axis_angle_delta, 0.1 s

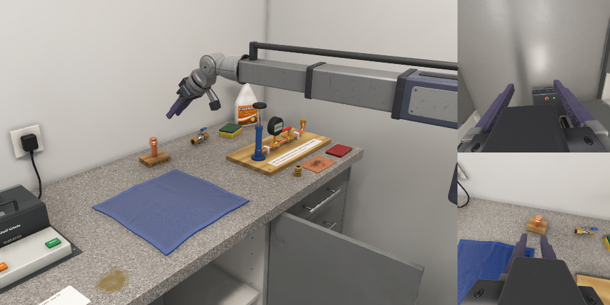R 138 -1084 1124, 6 -69 -72, -100 -9 0, 26. L 793 169 1058, 0 0 -100, 0 -100 0, 80. Camera 892 -151 1513, -67 -62 -40, -68 73 -1

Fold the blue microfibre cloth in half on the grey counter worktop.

right position: 0.0 0.0 -2.7; rotation: 0.99 0.11 0.06 0.1
left position: 0.0 0.0 -2.7
